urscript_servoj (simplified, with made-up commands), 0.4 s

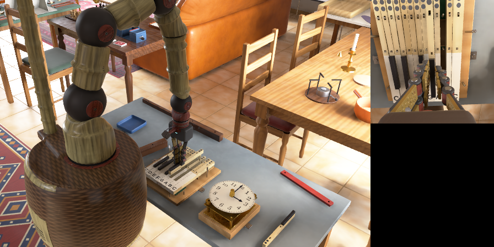R joints 0 16 49 107 0 7 -8, 413 2 99, 0 0 -100, 14 -99 0, 10. Torso joints 342. Base. Camera -385 -969 1095, 54 64 -54, 77 -64 2
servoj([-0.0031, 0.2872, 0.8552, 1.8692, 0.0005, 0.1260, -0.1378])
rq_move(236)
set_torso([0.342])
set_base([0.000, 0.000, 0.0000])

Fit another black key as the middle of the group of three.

servoj([0.0013, 0.2903, 0.8551, 1.8653, 0.0003, 0.1264, -0.1409])
rq_move(255)
